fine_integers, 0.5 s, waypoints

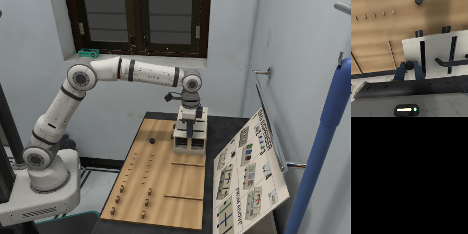R 642 -151 948, 0 0 -100, 45 89 0, 23. Base. Camera 337 -988 1551, 24 82 -51, 96 -28 0
64247,-15122,94835,7259,30549,12,2296,0,0,0

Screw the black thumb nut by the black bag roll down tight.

64300,-15109,94835,19598,24531,4,1191,-10,-5,-4
